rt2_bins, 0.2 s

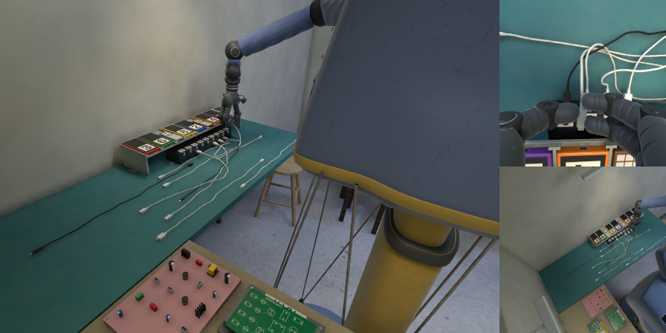R 727 -466 103, 1 7 -100, 8 99 7, 3, tips 0 -16 158, 15 8 159, -15 13 159. Base. Camera -7 686 629, 40 -77 -49, -87 -49 5

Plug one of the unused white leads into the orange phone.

0 134 130 127 128 127 138 255 128 128 128 128 128 128 128 128 128 128 128 128
